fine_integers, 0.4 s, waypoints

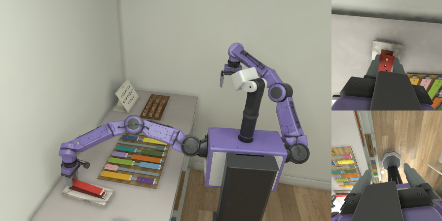R 489 30 1268, 0 0 -100, 0 -100 0, 94. L -9 844 919, 2 8 -100, 97 -23 0, 39. Base. Camera -972 280 1998, 84 7 -54, 9 -100 1
48886,2951,126846,31413,-4,4,9400,-942,84438,91855,-24192,-19213,-977,3908,0,0,0

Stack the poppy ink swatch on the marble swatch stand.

48870,2944,126850,31410,-8,8,9400,-955,84716,91439,-24205,-19225,-954,3315,-4,-1,-3
